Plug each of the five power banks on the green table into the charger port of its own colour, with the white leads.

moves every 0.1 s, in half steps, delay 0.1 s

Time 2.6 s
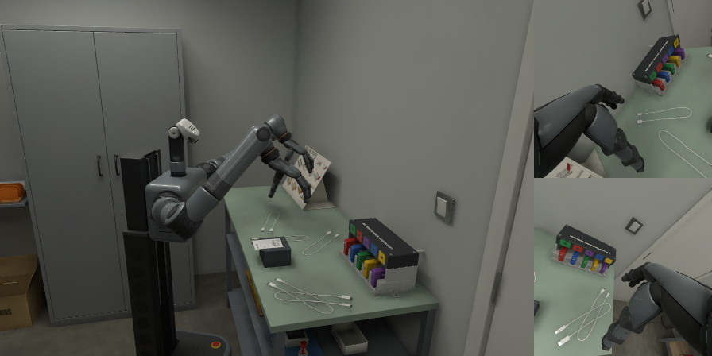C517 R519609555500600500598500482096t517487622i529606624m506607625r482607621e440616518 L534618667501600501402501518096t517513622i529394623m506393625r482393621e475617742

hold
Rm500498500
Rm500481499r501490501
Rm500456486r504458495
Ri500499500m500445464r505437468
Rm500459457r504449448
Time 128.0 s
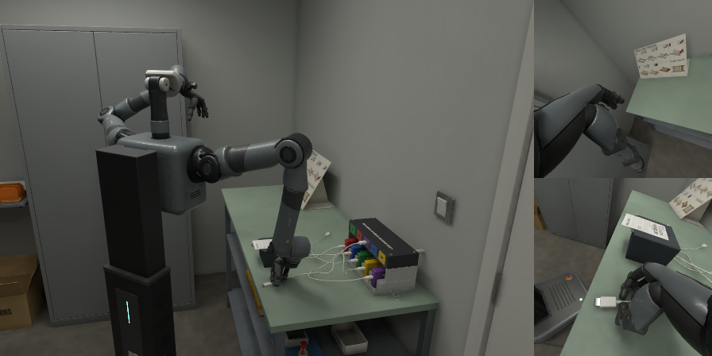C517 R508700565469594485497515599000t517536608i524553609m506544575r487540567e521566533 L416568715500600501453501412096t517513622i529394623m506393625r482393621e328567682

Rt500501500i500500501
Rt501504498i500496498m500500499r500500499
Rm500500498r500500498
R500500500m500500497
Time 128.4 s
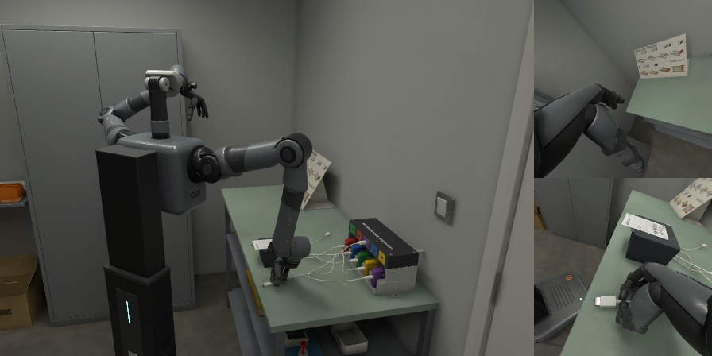C517 R508700565469594485498515599000t517537608i524552609m506544575r487540566e521566533 L416568715500600501453501412096t517513622i529394623m506393625r482393621e328567682

R500492500r500501498
R500482500i500496498m500500498
R500468500m500500498r500500498
R498456500m500500498r500500498
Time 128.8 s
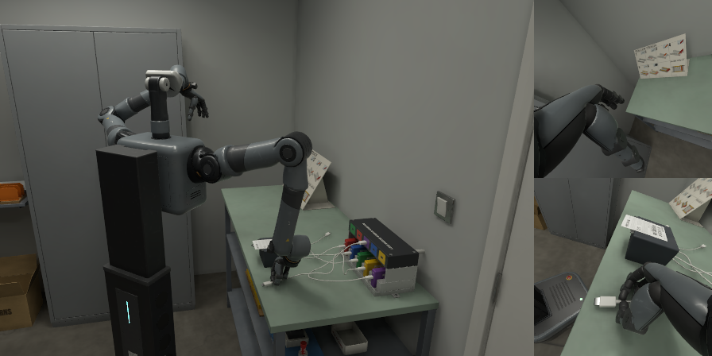C517 R508699565469594485498515599000t517537608i524551609m506544572r487541564e520564533 L417568715500600501453501412096t517513622i529394623m506393625r482393621e328567682

R498454500m500500498r500500498
R500458500
R500474500m500500499
R500492500500500500500
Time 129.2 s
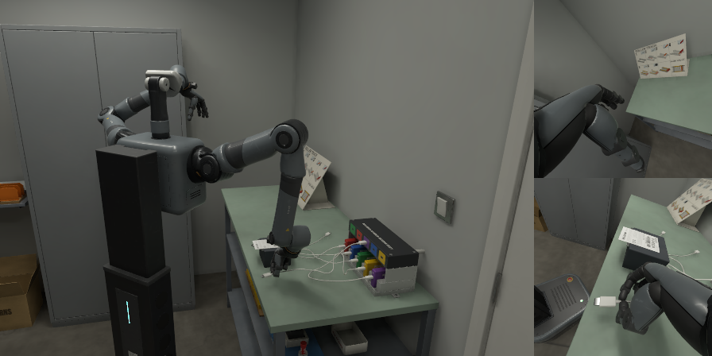C517 R508689565470594484498516599000t517537608i524551609m506544569r487541562e517553537 L416568715500600501453501412096t517513622i529394623m506393625r482393621e328567682

hold
hold
hold
hold
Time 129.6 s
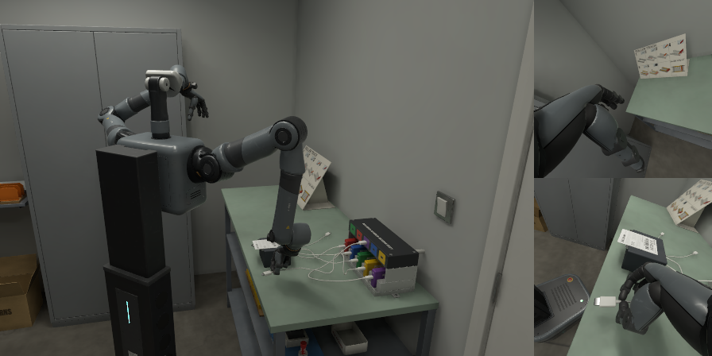C517 R508688565470594484498516599000t517537608i524551609m506544569r487541562e517553537 L417568715500600501453501412096t517513622i529394623m506393625r482393621e328567682

R508496499500488500500
R518492498500474500500
R529488495498460500500
R535486494498452500500
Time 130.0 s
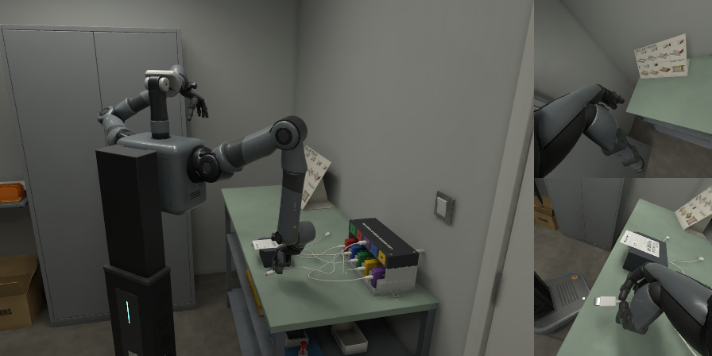C517 R512687564473594479480516597000t517537608i524551609m506544569r487541562e518553539 L416568715500600501453501412096t517513622i529394623m506393625r482393621e328567682

R537486492500446500500
R537486490500444500500
R537484490498444500500
R537484492498446500500r500500499
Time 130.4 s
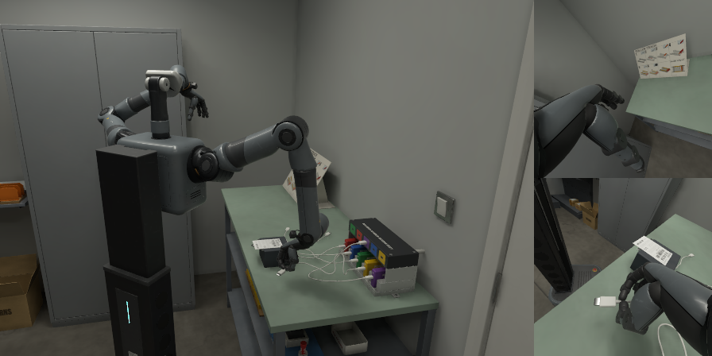C517 R521684562484594470443517581000t517537608i524551609m506544569r487541562e519554541 L417568715500600501453501412096t517513622i529394623m506393625r482393621e328567682

R539484490498446500500m500500499
R539484490500444500500
R539484490500444500500
R537484490498444500500
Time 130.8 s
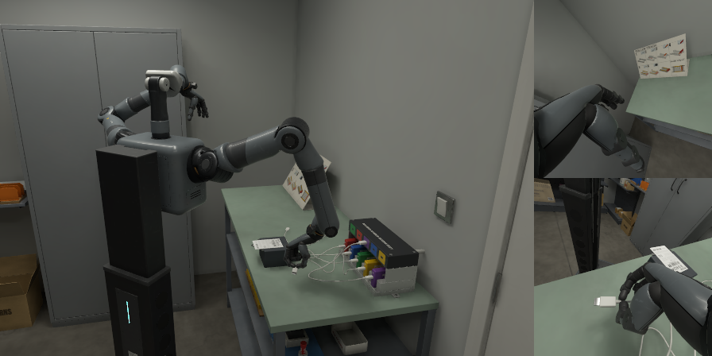C517 R530680560498594466416517551000t517537608i524551609m506544568r487541561e520556542 L417568715500600501453501412096t517513622i529394623m506393625r482393621e328567682

R537484490498446500500
R538486488500446500500
R538486488500444498500
R539484490500444498500
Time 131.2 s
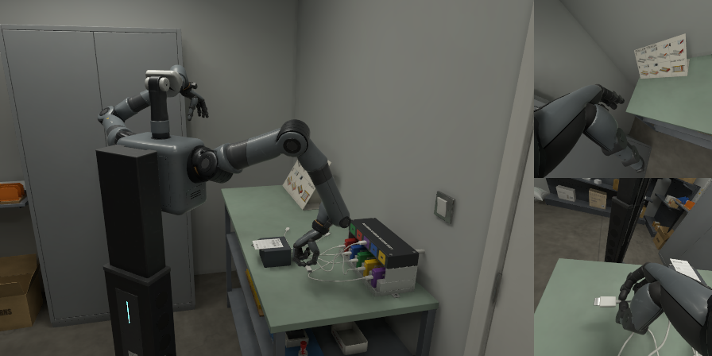C517 R539677558513594468402518513000t517537608i524551609m506544568r487541561e521558541 L417568715500600501453501412096t517513622i529394623m506393625r482393621e328567682

R539482490498446498500
R537484490498446500500
R538484488500444500500
R540484486500444498500
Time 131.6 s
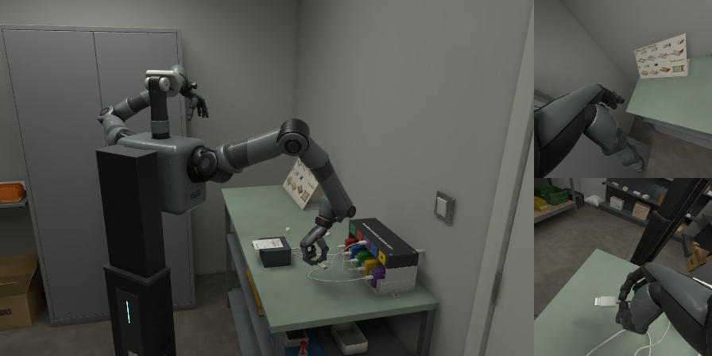C517 R548674556525594476406518472000t517537608i524551609m506544568r487541561e521557543 L417568715500600501453501412096t517513622i529394623m506393625r482393621e328567682

R540484488500446498500
R540484488500446500500
R540484486500446500500
R540484486500444498500
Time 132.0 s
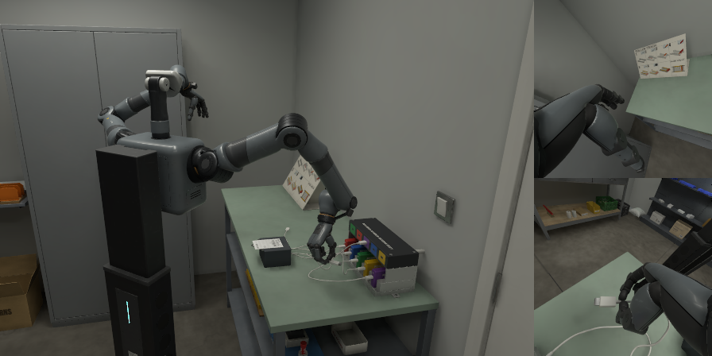C517 R557670554533594489425519436000t517537608i524551609m506544568r487541561e519552545 L417568715500600501453501412096t517513622i529394623m506393625r482393621e328567682

R540484488500444498500
R540484486500446500500
R542486488500448500500
R542490488500452498500
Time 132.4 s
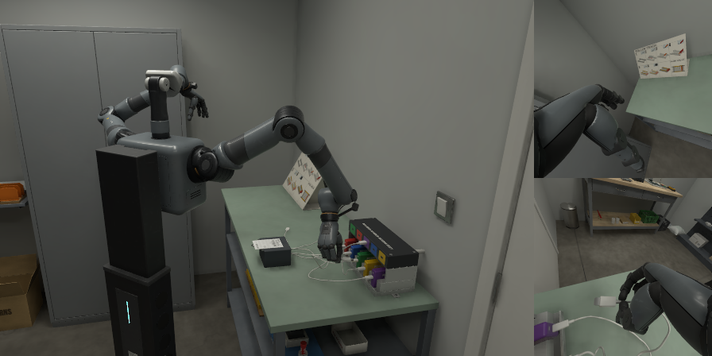C517 R566667552534594504457519412000t517537608i524551609m506544568r487541561e517547548 L416568715500600501453501412096t517513622i529394623m506393625r482393621e328567682

R543496493502460498500
R543504497500468500500
R538512500500480500500
R528514501
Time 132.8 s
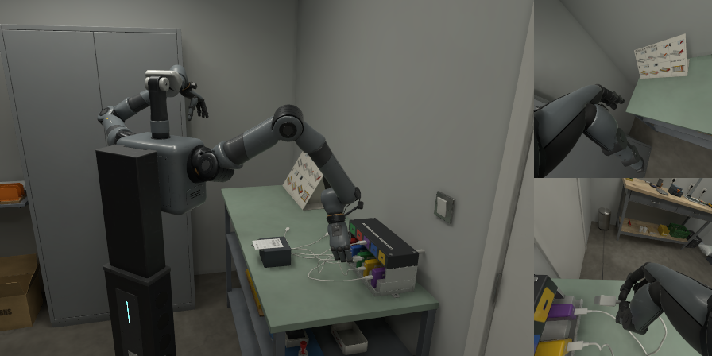C517 R575668551533594512480520404000t517537608i524551609m506544568r487541561e518549546 L416568715500600501453501412096t517513622i529394623m506393625r482393621e328567682

R514510502
R504502500
R500498502
R500498502
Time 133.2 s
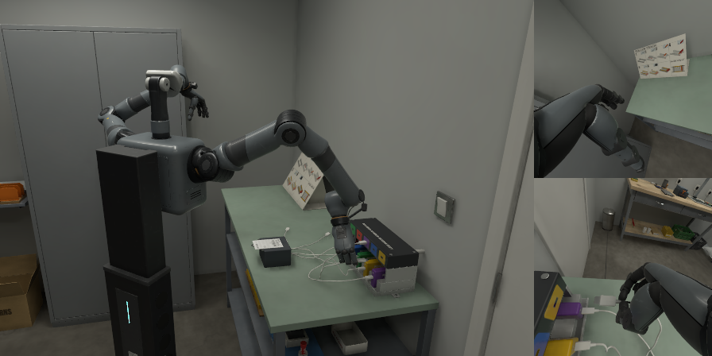C517 R577669551533594513480520404000t517537608i524551609m506544568r487541561e519551545 L417568715500600501453501412096t517513622i529394623m506393625r482393621e328567682

hold
hold
R514502502506496501500
R530502503514494502500
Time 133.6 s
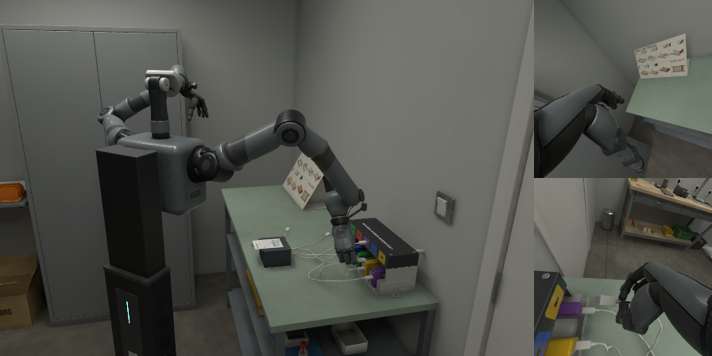C517 R578669552532593514481521404000t517537608i524551609m506544568r487541561e519551545 L417568715500600501453501412096t517513622i529394623m506393625r482393621e328567682

R538500504518494502500
R540500504520492502500
R538500506518492502500m500500501
R534500506514494502500r500500501
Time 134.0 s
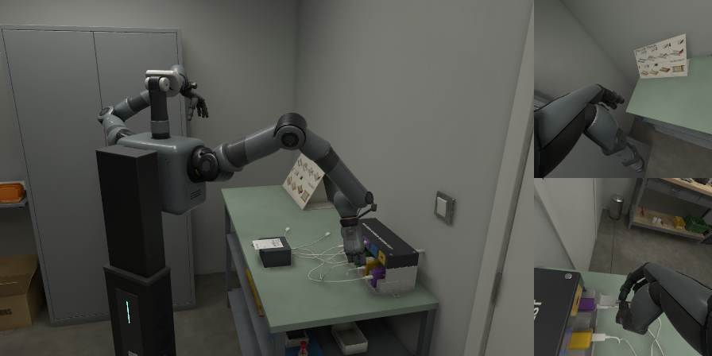C517 R586669554529591528485534407000t517537608i524551609m506544568r487541561e519554541 L417568715500600501453501412096t517513622i529394623m506393625r482393621e328567682

R526500505508498501500
R520500504504500500500
R516500504
R514500504
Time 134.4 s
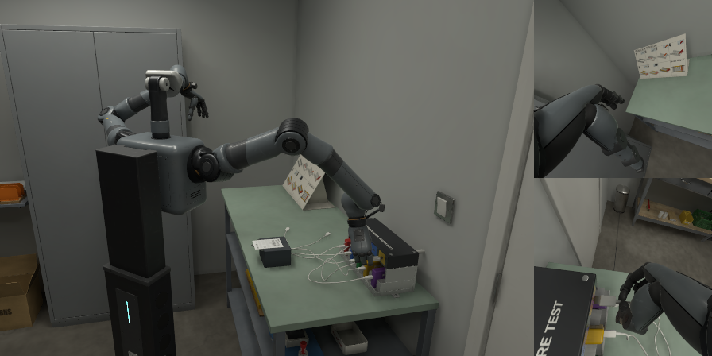C517 R591669555528590532486537408000t517537608i524551609m506544569r487541562e520557540 L417568715500600501453501412096t517513622i529394623m506393625r482393621e328567682

R513500506r500500499
R513498507t501504498
R511498505t502505498i500496498
R510500505i500495497
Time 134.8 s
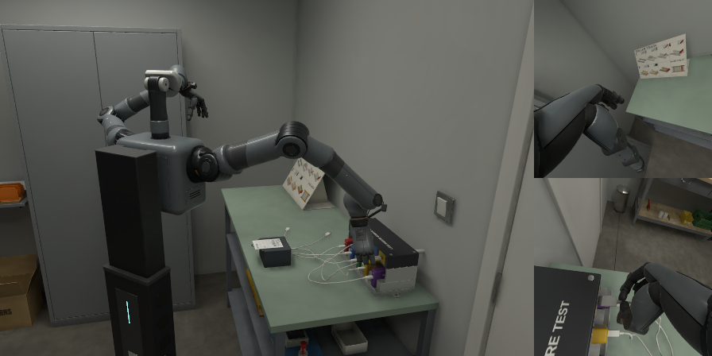C517 R592669555528590532486537408000t515537607i524551609m506544569r487541561e521559539 L416568715500600501453501412096t517513622i529394623m506393625r482393621e328567682

Rt503506498i500494497m500500499
Rt503506497i500494496 L502500500
R508498505t503507497i499493496
R513500506i499492495
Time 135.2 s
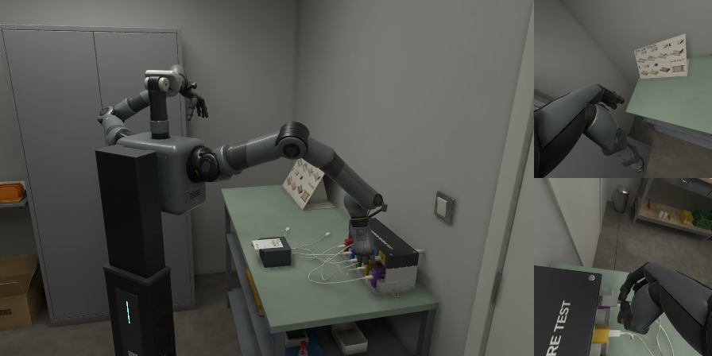C517 R592670555528590532486537408000t515538607i524551609m506544568r487541561e521559539 L416568715500600501453501412096t517513622i529394623m506393625r482393621e328567682

R519500508t503508496
R523500511
R525500511t504509496i499490494m500501499r500501499
hold
